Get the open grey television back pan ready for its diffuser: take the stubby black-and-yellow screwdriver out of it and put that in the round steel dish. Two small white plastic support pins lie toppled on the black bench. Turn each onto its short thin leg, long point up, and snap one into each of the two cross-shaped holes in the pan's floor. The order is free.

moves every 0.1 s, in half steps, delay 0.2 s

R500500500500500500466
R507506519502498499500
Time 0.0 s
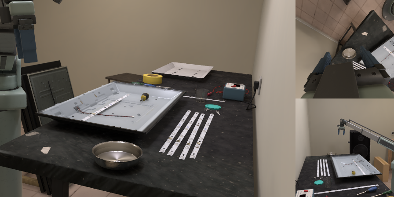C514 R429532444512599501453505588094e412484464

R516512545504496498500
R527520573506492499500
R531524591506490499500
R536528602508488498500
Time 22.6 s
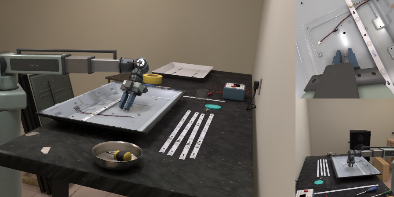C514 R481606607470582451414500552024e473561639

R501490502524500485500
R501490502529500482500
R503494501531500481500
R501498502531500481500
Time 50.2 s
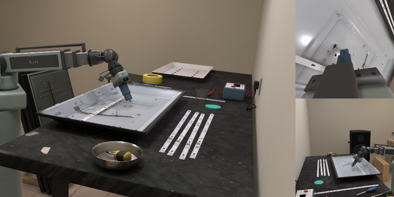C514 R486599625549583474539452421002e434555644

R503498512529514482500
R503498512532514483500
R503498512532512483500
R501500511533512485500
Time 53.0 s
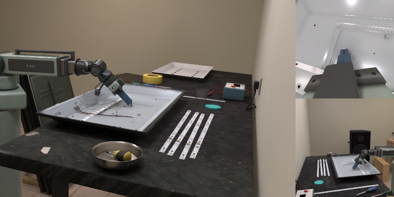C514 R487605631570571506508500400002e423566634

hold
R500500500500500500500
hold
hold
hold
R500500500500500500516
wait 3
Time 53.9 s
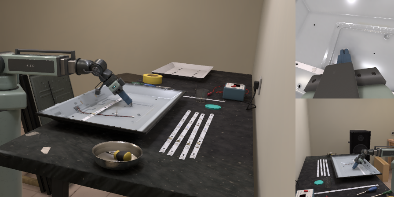C514 R487605631569572505508500400002e423565634

hold
hold
R496492500
R488474499
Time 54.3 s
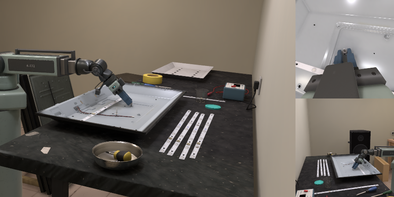C514 R487605631569572505508500400018e423565634

R479452498499500498540
R469428499499500498540
R462414498500500500540
R461414496500500500540
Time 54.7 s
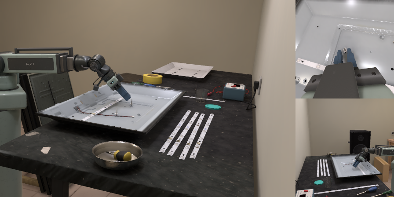C514 R483595630570571505508500400018e419558634

R466424498500500500540
R475442498502500499534
R485464500
R493482499500500500500
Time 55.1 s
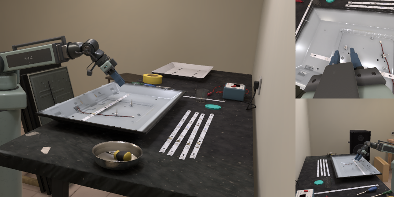C514 R476579630570571505508500400044e413545634

hold
R502500499
hold
hold
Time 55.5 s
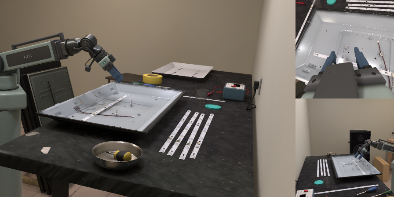C514 R475577630570571505508500400060e412543634

hold
hold
hold
hold
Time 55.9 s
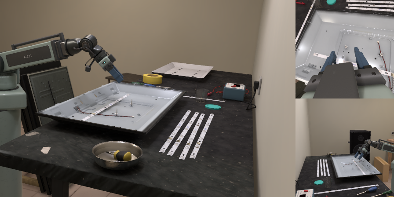C514 R475577630570571505508500400060e412543634

hold
hold
hold
hold
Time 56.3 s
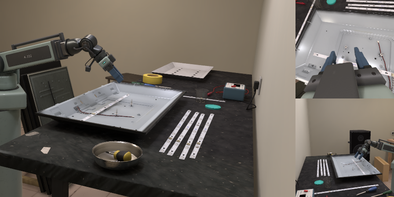C514 R475577630570571505508500400060e412543634

done
